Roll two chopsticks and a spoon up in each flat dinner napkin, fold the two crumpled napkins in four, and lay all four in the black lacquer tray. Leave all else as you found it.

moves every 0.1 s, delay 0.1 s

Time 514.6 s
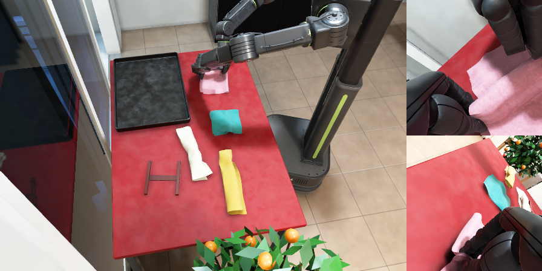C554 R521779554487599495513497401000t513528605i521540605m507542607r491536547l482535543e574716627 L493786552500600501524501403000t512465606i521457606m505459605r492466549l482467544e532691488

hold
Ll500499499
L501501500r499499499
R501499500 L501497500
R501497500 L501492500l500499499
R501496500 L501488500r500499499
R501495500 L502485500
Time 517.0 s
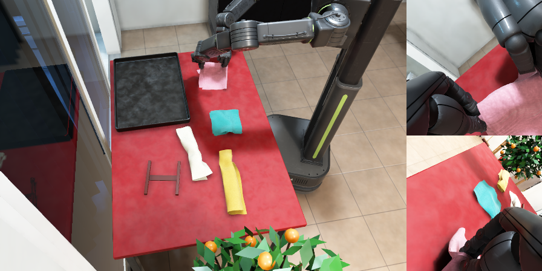C554 R521766554487599496513497401000t513528605i521540605m507542607r491536547l482535543e572709631 L493766552501600501523501403000t512465605i521457606m505459605r491464547l482465542e531672484

R501470501 L501470499
R501471501 L501471499500500499500
R501473501e495485504 L501473500500500498500
R501476500 L501475500
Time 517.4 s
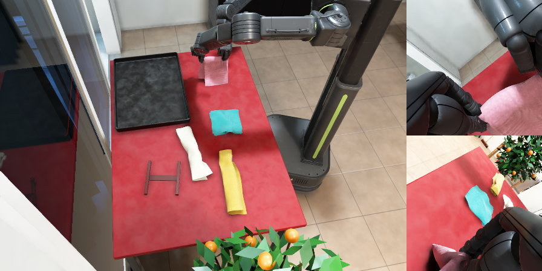C554 R521756554487599495513497401000t513528605i521540605m507542607r491536547l482535543e571705634 L493756551503600502524501403000t512465605i521457606m505459605r491464547l482465542e531664483

R501479500 L501478500
R501483500 L501482500
R501486501 L501486500500500499500
R501490501 L502489500
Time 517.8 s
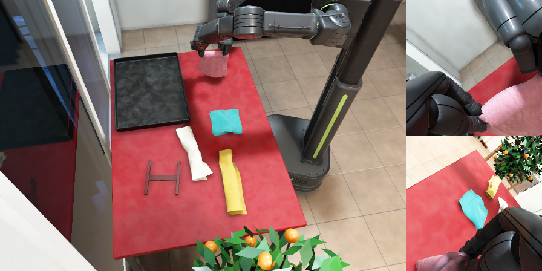C554 R521749554487599495513497401000t513528605i521540605m507542607r491536547l482535543e570701635 L493749551504600502524501403000t512465605i521457606m505459605r491464547l482465542e532659482

R501494501
R501497500
hold
hold
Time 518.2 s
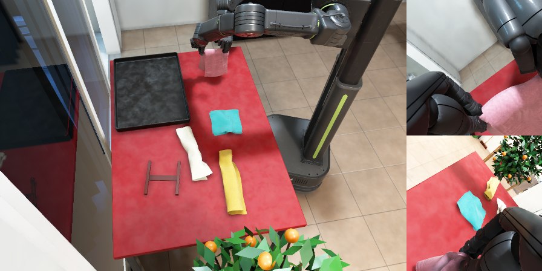C554 R521747555487599495513497401000t513528605i521540605m507542607r491536547l482535543e570701635 L494747551505600502524500403000t512465605i521457606m505459605r491464547l482465542e532658482

hold
L501499500
hold
hold
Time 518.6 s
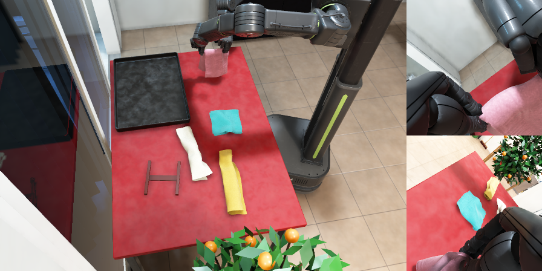C554 R521747555487599495513497401000t513528605i521540605m507542607r491536547l482535543e570701635 L493747551505600502524500403000t512465605i521457606m505459605r491464547l482465542e532658482

hold
hold
hold
hold
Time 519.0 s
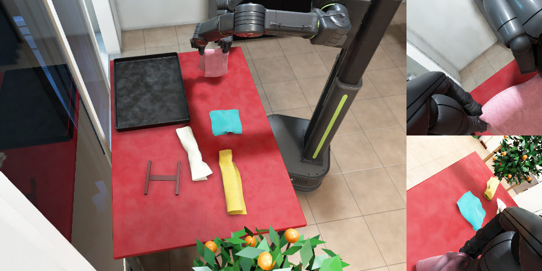C554 R521747555487599495513497401000t513528605i521540605m507542607r491536547l482535543e570701635 L493747551505600502524500403000t512465605i521457606m505459605r491464547l482465542e532658482

hold
hold
hold
hold
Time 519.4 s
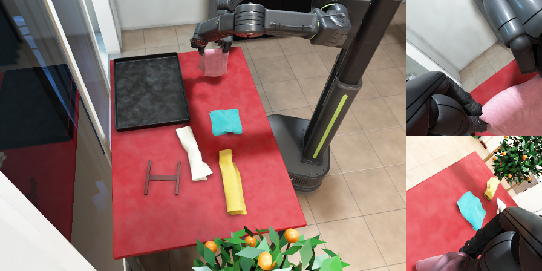C554 R521747555487599495513497401000t513528605i521540605m507542607r491536547l482535543e570701635 L493747551505600502524500403000t512465605i521457606m505459605r491464547l482465542e532658482

hold
B502501500
B508505501
B518511502
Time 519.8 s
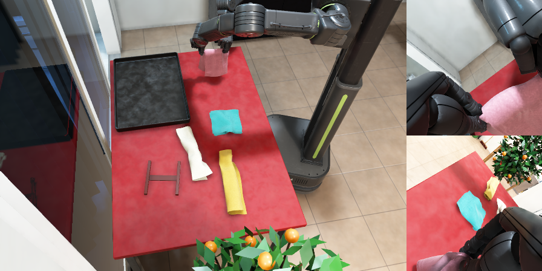C554 R520747555487599495513497401000t513528605i521540605m507542607r491536547l482535543e568701634 L493747551505600502524500403000t512465605i521457606m505459605r491464547l482465542e531658482

B528517504
B538522505
B545527506
B550530506
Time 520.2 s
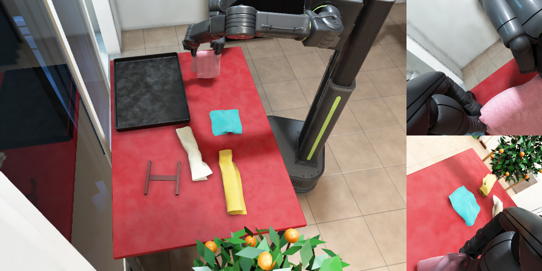C554 R506747549487599495514497401000t513528605i521540605m507542607r491536547l482535543e551701628 L479747545505600502525500403000t512465605i521457606m505459605r491464547l482465542e516658476

B551531506
B550530506
B546528506
B541525506
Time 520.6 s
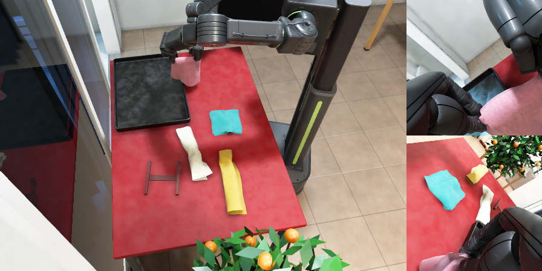C554 R483747539487599495516497401000t513528605i521540605m507542607r491536547l482535543e527701620 L456747535505600502526500404000t512465605i521457606m505459605r491464547l482465542e495658466

B533520505
B523514503
B512507501
hold
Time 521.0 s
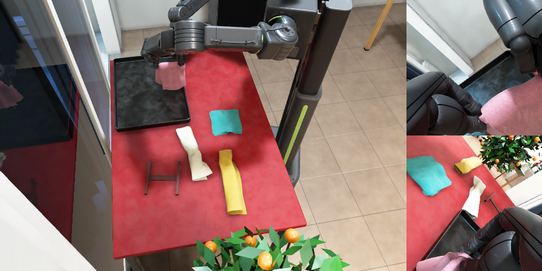C554 R469748532487599495517497402000t513528605i521540605m507542607r491536547l482535543e515701615 L442748528505600502528501404000t512465605i521457606m505459605r491464547l482465542e484657461

hold
hold
hold
hold
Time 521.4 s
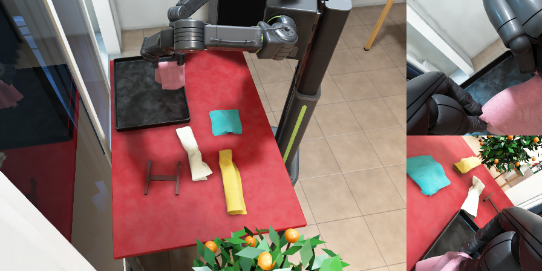C554 R470747533487599495517497402000t513528605i521540605m507542607r491536547l482535543e515701615 L443747528505600502528500404000t512465605i521457606m505459605r491464547l482465542e484658461

hold
hold
hold
hold
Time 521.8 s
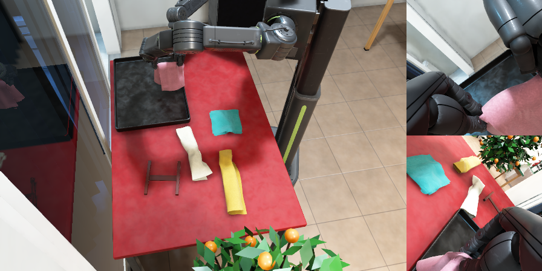C554 R469747533487599495517497402000t513528605i521540605m507542607r491536547l482535543e515701615 L442747528505600502528500404000t512465605i521457606m505459605r491464547l482465542e484658461

hold
hold
hold
hold
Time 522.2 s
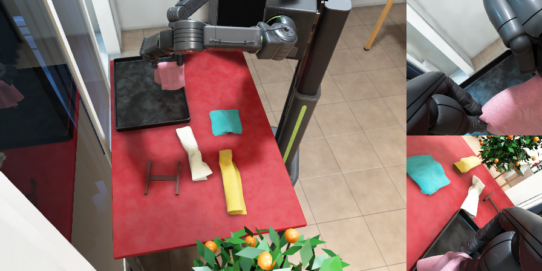C554 R469747533487599495517497402000t513528605i521540605m507542607r491536547l482535543e515701615 L442747528505600502528500404000t512465605i521457606m505459605r491464547l482465542e484658461

hold
hold
hold
hold
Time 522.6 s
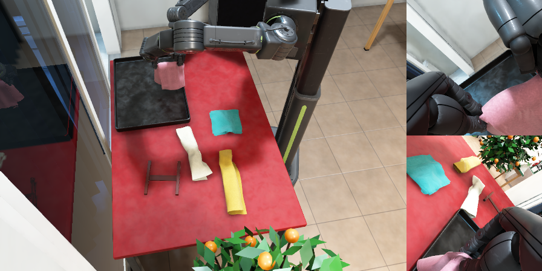C554 R469747533487599495517497402000t513528605i521540605m507542607r491536547l482535543e515701615 L442747528505600502528500404000t512465605i521457606m505459605r491464547l482465542e484658461

hold
R497499503 L497499504
R493499507500501500500 L493499508500501500500
R489500512 L488500513e495515511
R486501515500502500500 L485500515500502500500e494521512
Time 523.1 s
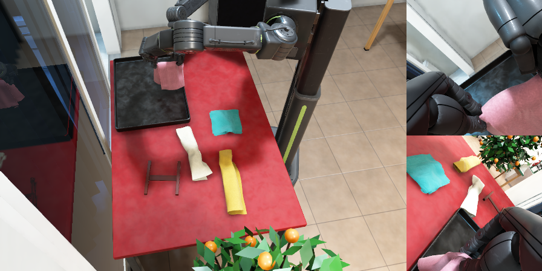C554 R468747534487599495517497401000t513528605i521540605m507542607r491536547l482535543e515701615 L441747530505600502527500404000t512465605i521457606m505459605r491464547l482465542e483660463

R485501516 L483501517e495522513
R485502516 L484503517e495521517
R486505515 L486507516e495522519
R489510513 L489512512
